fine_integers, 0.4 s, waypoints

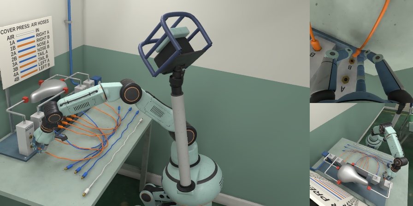R 587 348 51, 37 -2 -93, 6 100 0, 6, tips 0 -23 146, 1 2 146, -8 2 149. Base. Camera -205 1296 919, 23 -87 -44, -95 -30 10
58724,34827,5081,777,27558,-155,596,0,-2274,14622,143,159,14633,-785,182,14946,0,0,0

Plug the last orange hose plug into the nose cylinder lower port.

59483,34837,5922,-481,27563,75,2213,0,-266,13629,-2266,-1336,12619,2413,-1414,12447,5,2,1
